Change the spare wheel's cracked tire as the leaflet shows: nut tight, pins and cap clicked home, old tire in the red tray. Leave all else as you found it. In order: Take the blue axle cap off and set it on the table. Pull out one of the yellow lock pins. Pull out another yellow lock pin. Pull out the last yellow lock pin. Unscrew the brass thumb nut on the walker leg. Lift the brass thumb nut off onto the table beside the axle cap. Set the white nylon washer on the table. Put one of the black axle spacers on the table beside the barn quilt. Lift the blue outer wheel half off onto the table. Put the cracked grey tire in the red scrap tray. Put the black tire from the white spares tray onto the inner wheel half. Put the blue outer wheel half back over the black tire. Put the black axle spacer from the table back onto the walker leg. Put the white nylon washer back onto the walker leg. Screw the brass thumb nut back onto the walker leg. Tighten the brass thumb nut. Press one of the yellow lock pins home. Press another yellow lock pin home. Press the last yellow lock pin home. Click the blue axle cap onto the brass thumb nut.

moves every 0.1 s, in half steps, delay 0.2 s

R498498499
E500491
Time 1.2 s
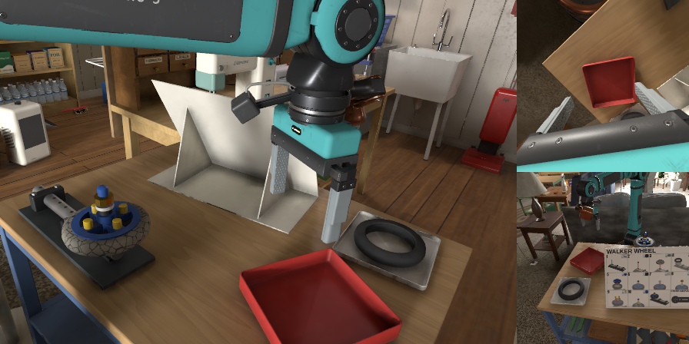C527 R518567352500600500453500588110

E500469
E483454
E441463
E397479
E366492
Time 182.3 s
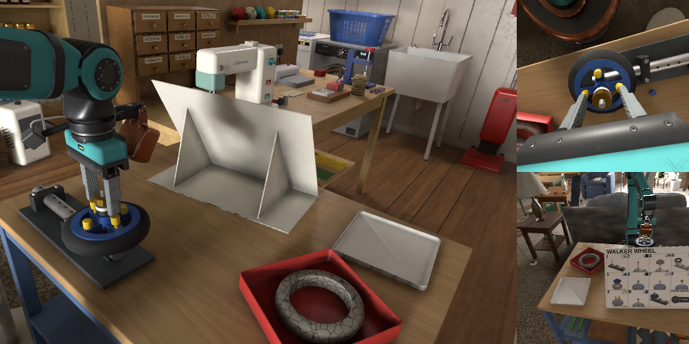C527 R438594390500600500421500562058

R499534498
R499532498
hold
hold
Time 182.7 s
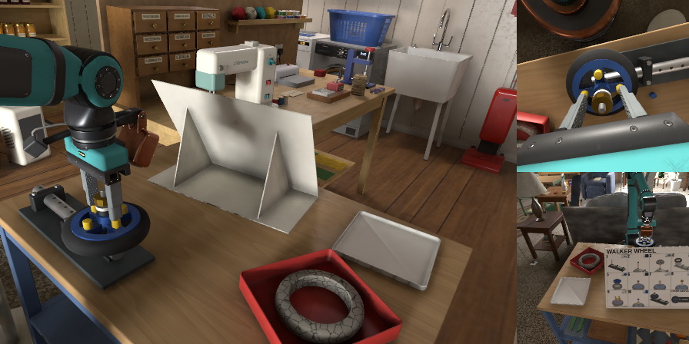C527 R438597390500600501421499561058

hold
R498510497
R498496497
R498468497
R498438497
R498410497
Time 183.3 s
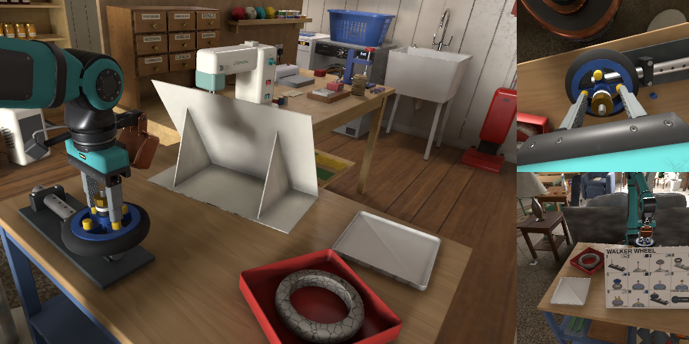C527 R438596390500600501421499561058

R495406504500500500476
R487430538500496500500
R473466576500494500500
R463514609500492500500
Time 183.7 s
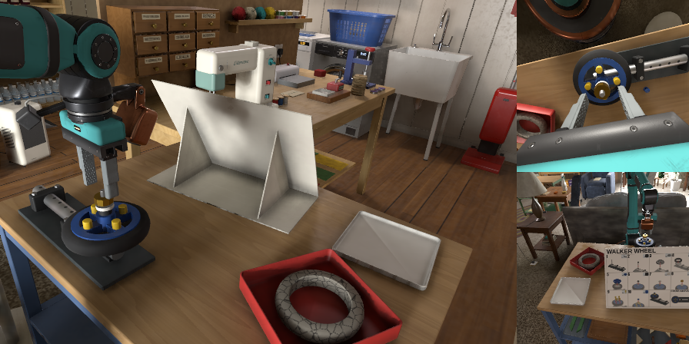C527 R437582391500600501421499561034

R457550622500490500500
R455578622500490500500
R456594617500490500500
R460608608501490502500
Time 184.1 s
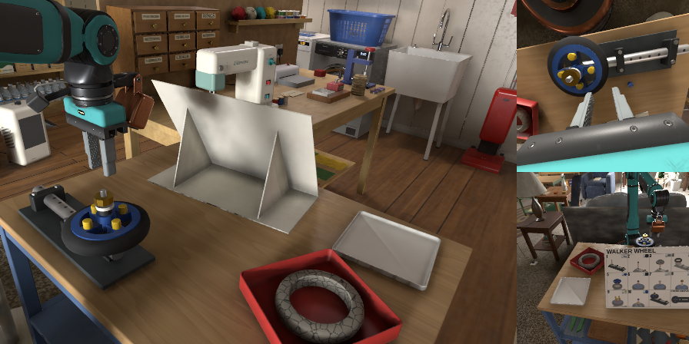C527 R431587410500600500417500556034

R465614595501492502500
R474612571501494502500
R481602549
R490580525503498501500
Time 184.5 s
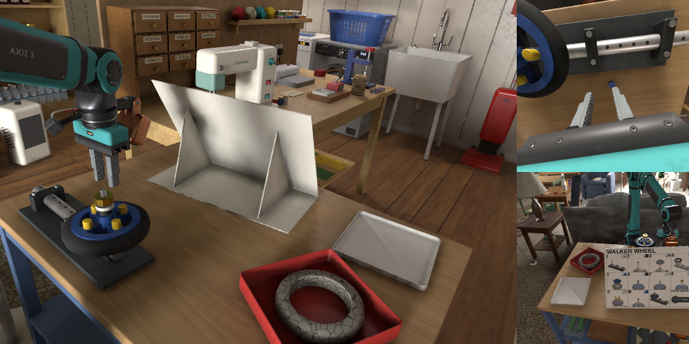C527 R425606427500600500415500552034

R495556510
R497530502
hold
hold
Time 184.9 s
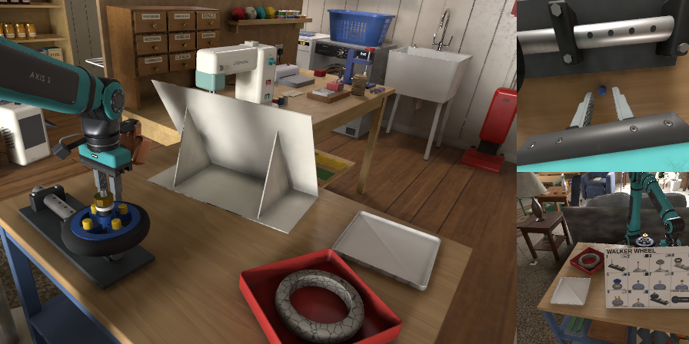C527 R424617431500600500414500551034

hold
R503512498499502498500
R506526499
R506534499
R503530498500502500500
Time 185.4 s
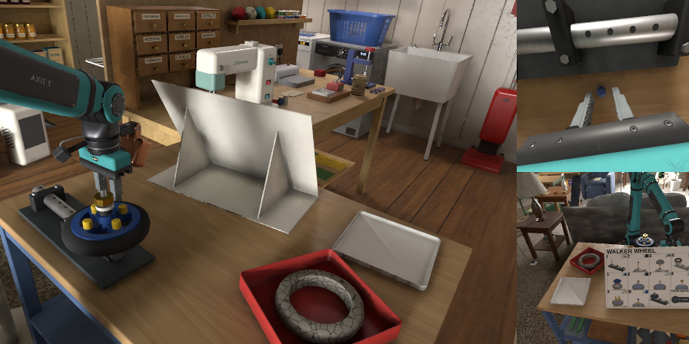C527 R424619431500600500414500552034

R501518497
hold
hold
hold
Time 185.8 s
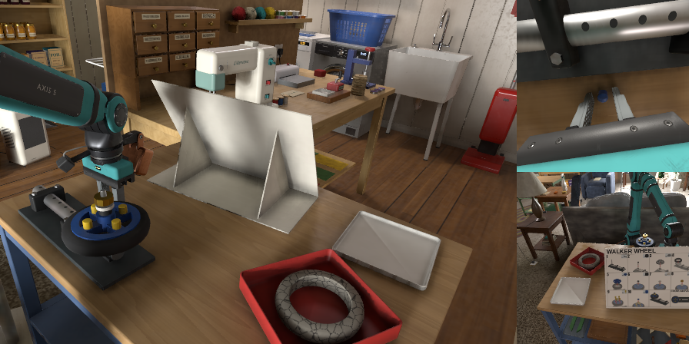C527 R424624431500600500415500553034

R499498498500500500466
hold
hold
hold
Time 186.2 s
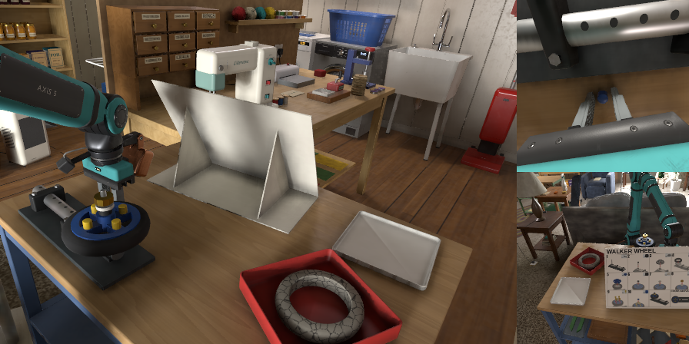C527 R424624431500600500415500553017

R501496497
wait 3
R499482498
R500460496
R504424483
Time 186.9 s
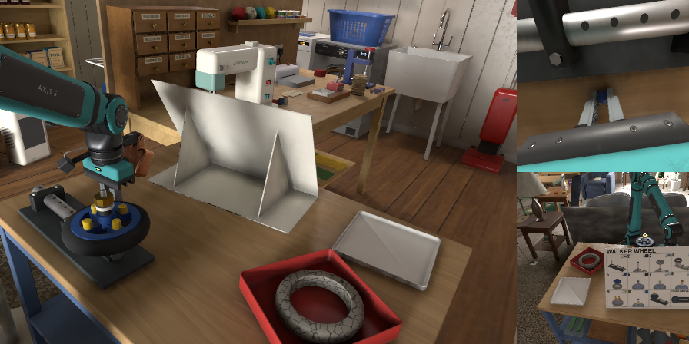C527 R425624431500600500415500553017

R509394466
R518374442
R524370421
R530376404
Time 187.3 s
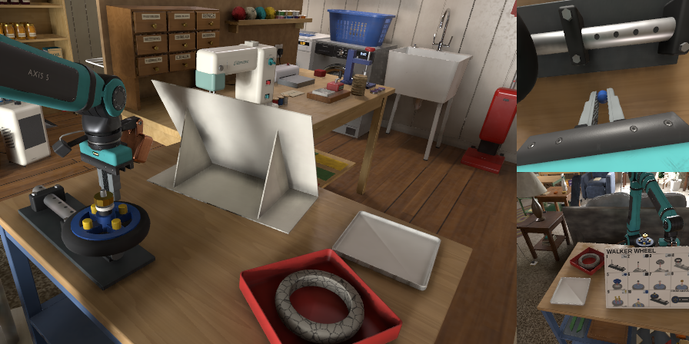C527 R426608426500600500415500553017

R534386392
R537398381
R538414375
R536438381
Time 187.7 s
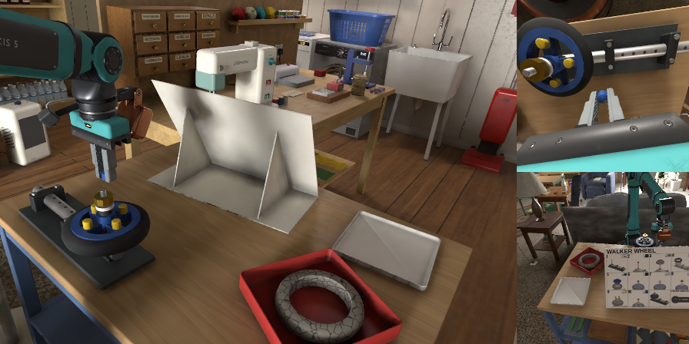C527 R432589410500600501415499553017

R533464397
R523492427
R513510457
R506514480
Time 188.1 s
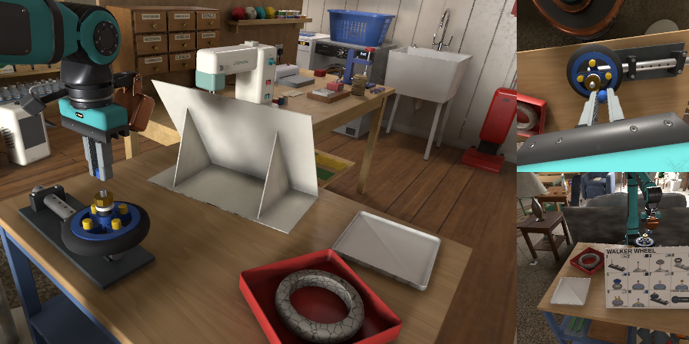C527 R437581393500600501415499553017

R502508492
hold
hold
hold
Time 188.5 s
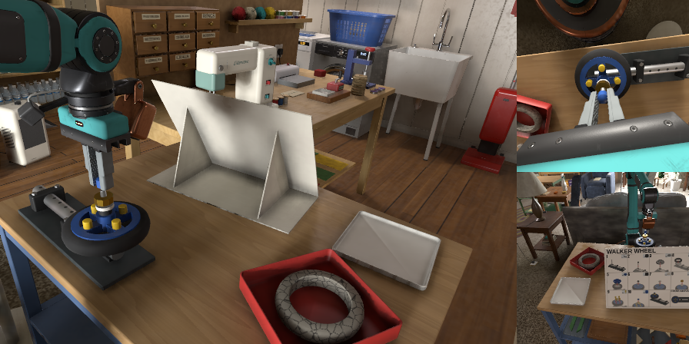C527 R438583389500600500415500553017

hold
hold
R498500501
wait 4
R498500497
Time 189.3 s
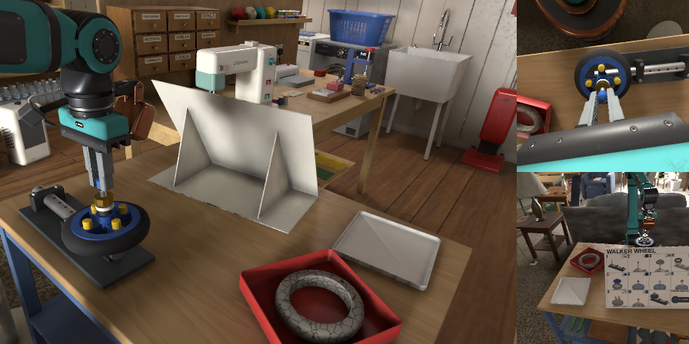C527 R438583390500600500415500553017

R498502497
R498506497
R498510497
R499512498
R499514498
R497512499
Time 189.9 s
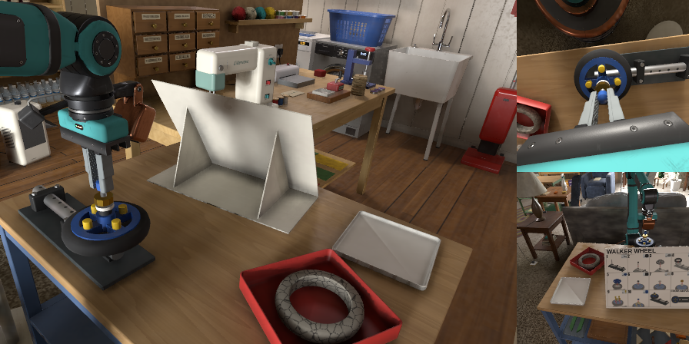C527 R438585389500600500415500553017

R497512499
R499512498
R499512498
R499514498
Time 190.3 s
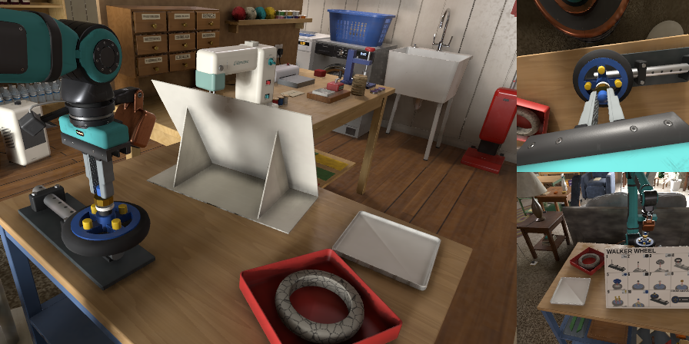C527 R438587389500600500415500553017

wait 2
R497506499
R497500499
R497498499
hold
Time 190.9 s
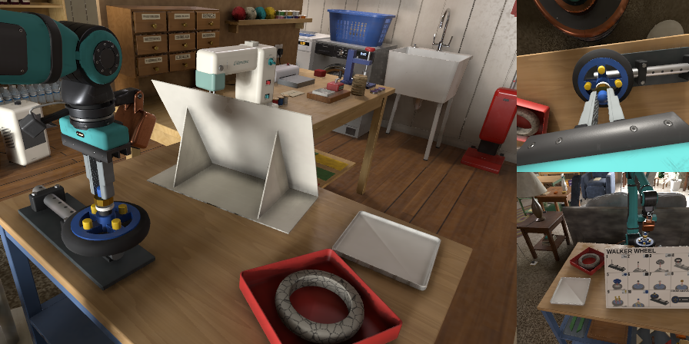C527 R438587390500600500415500553017

hold
R499498498500500500517
hold
hold
hold
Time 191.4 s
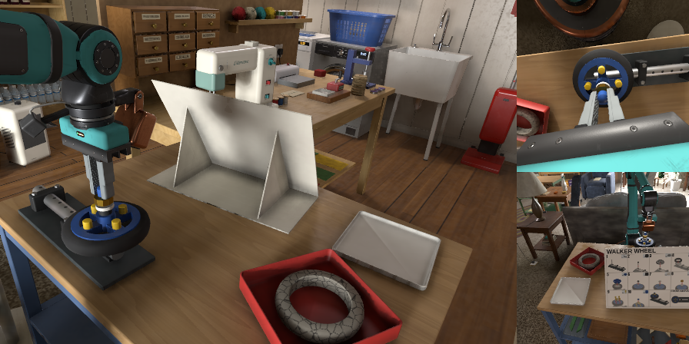C527 R438587390500600500415500553023

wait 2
R497480499
R497458499
R497426499
R498402497
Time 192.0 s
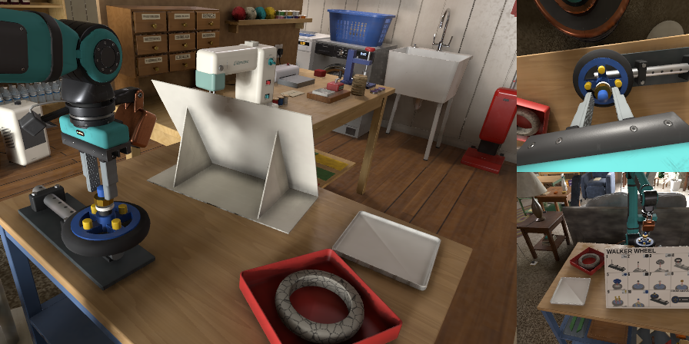C527 R438585390500600500415500553034

R499390498
R499390498
R499412498
R499436498
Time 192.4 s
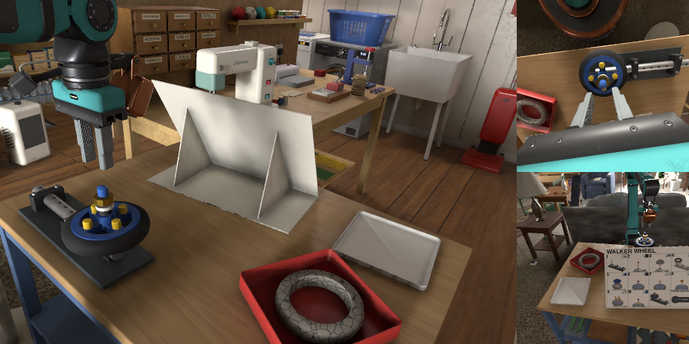C527 R438568389500600500415500553034

R499464498
hold
hold
hold
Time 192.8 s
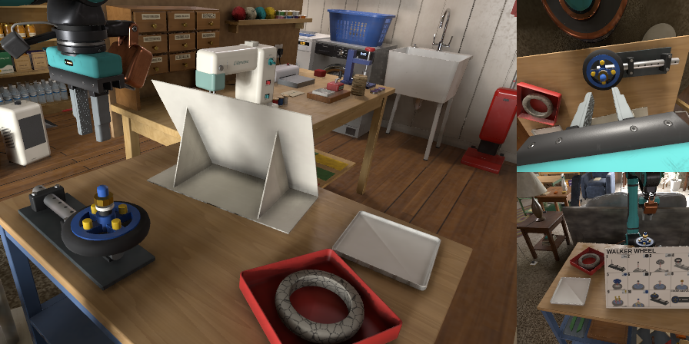C527 R438560389500600500415500553034

hold
hold
hold
hold
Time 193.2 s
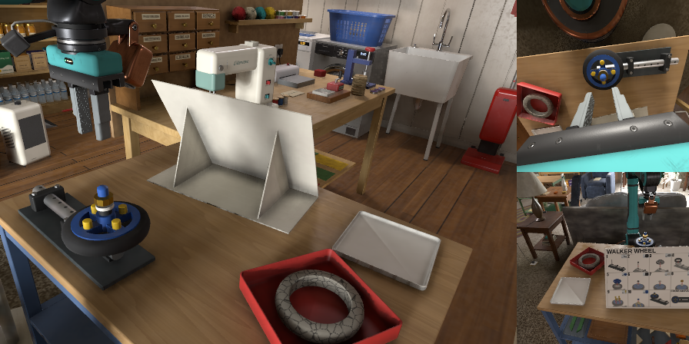C527 R438560389500600500415500553034

hold
hold
hold
hold
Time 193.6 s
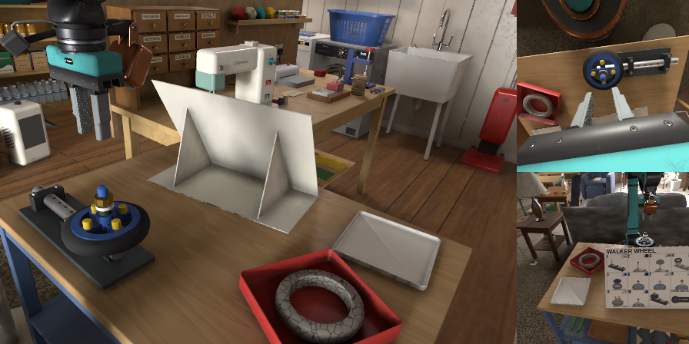C527 R438560389500600500415500553034

done
